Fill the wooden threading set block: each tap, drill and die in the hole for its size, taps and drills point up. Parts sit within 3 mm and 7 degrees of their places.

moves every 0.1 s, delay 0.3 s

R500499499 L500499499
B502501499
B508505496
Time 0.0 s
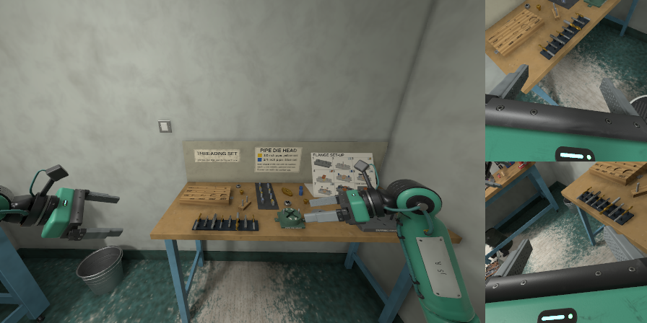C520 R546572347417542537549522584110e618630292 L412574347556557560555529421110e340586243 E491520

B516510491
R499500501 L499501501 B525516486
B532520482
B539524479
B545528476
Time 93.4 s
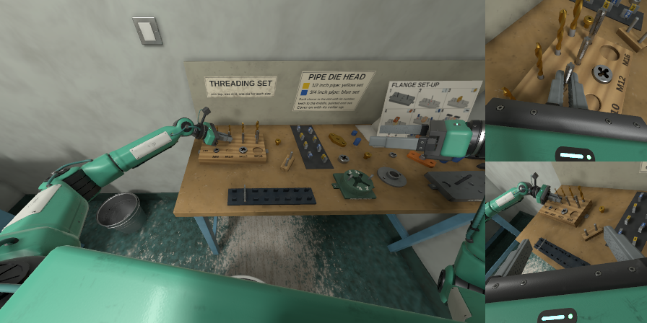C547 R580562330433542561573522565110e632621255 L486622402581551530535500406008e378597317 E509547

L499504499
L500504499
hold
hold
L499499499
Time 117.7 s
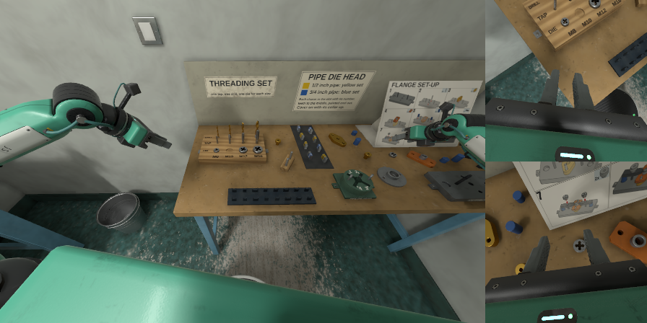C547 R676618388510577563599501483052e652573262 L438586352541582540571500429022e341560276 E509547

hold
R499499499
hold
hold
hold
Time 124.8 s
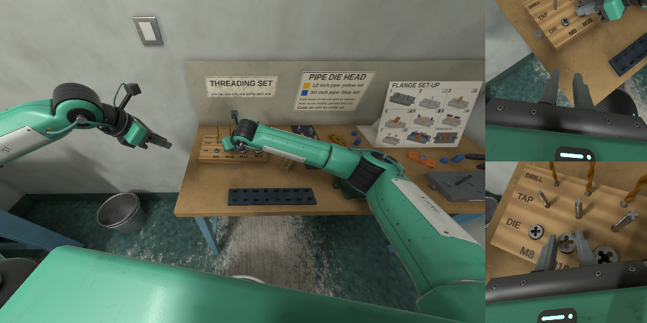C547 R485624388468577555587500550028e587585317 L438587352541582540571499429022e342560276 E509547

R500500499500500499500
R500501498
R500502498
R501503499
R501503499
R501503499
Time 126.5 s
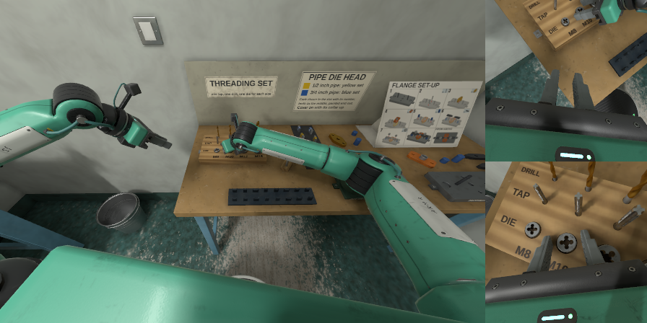C547 R485627388469577555587500550043e586586317 L438587352541582540571499429022e342560276 E509547

R504462494
R505449493e505471506
R502440495
R497437500
R495441498
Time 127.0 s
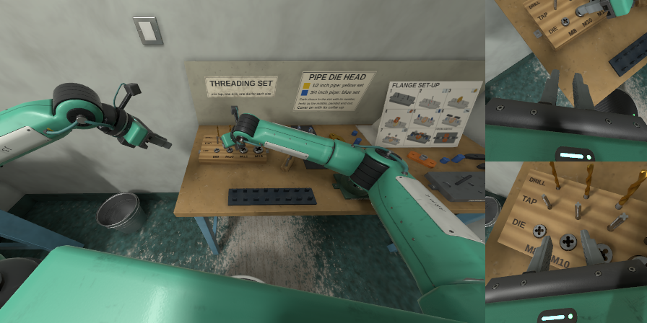C547 R486616386469577555587500550043e588582318 L438587352541582540571499429022e342560276 E509547

R497447489
R501457483
R502469484
R501482490
R501492496
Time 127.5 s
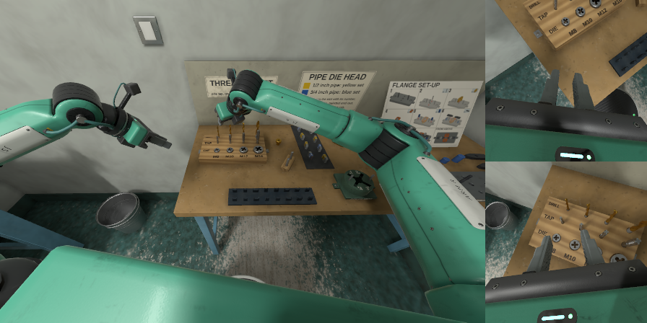C547 R485586383469577555587499550043e587565321 L438586352541582540571499429022e342560276 E509547

hold
hold
hold
hold
hold
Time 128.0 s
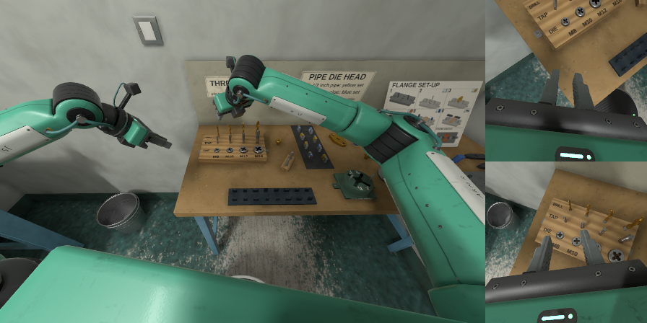C547 R485579380469577555587499550043e587560321 L438586352541582540571499429022e342560276 E509547

hold
hold
hold
hold
hold
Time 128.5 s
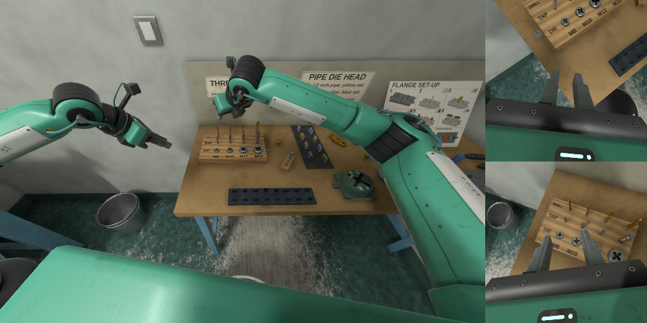C547 R485579380469577555587500550043e587560321 L438586352541582540571499429022e342560276 E509547

hold
hold
hold
hold
hold
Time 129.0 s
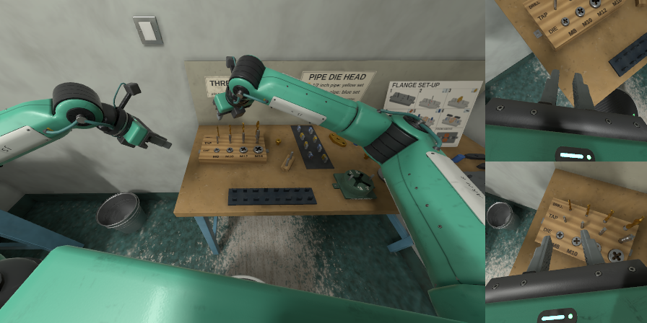C547 R485579380469577555587500550043e587560321 L438586352541582540571499429022e342560276 E509547

done
